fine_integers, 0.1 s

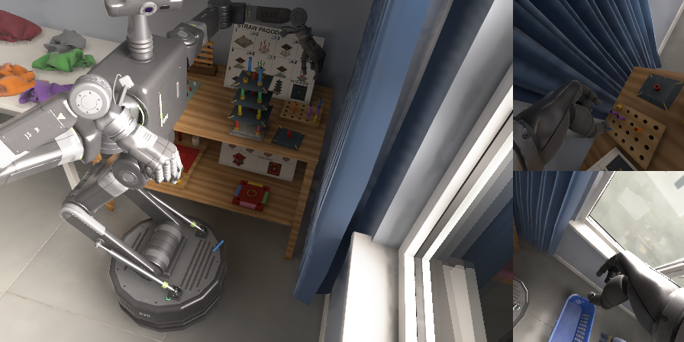R 207 -335 1161, 1 0 -100, 100 8 1, 23, tips 15 20 125, 15 73 125, 7 44 74, -10 40 66, -22 39 59. L 440 541 982, 5 2 -100, -84 54 -3, 22, tips 15 -21 125, 15 -73 125, 6 -43 74, -10 -40 66, -22 -39 59. Base. Camera 500 -852 1757, -12 70 -70, 97 24 8
20671,-33513,116083,21203,23077,15,2330,1473,2013,12476,1520,7330,12546,659,4357,7401,-1019,4009,6572,-2163,3919,5935,44013,54078,98190,-14875,27059,-20,2244,1503,-2084,12464,1493,-7335,12514,630,-4321,7407,-974,-4034,6582,-2175,-3940,5910,0,0,0

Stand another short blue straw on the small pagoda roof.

20672,-33509,116081,21212,23089,25,2335,1464,2017,12479,1509,7368,12537,658,4358,7412,-1025,4002,6573,-2134,3921,5934,47006,57180,94364,-16670,26218,75,2225,1514,-2094,12466,1479,-7315,12509,623,-4312,7409,-973,-4027,6562,-2111,-3949,5918,20,-7,-1
